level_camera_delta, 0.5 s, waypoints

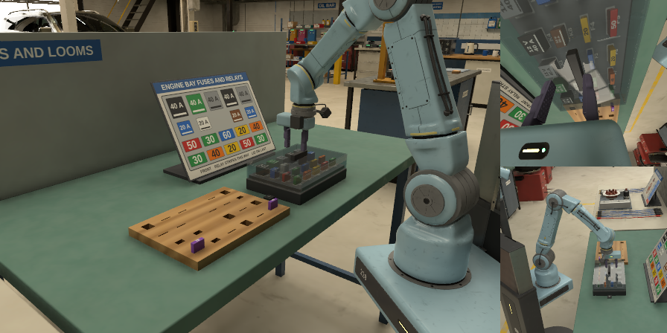R 148 312 1087, 0 100 1, 78 0 -63, 45. Base. Camera 429, 0 33 95, 100 0 0

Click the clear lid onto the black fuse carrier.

R500415499 B500500500
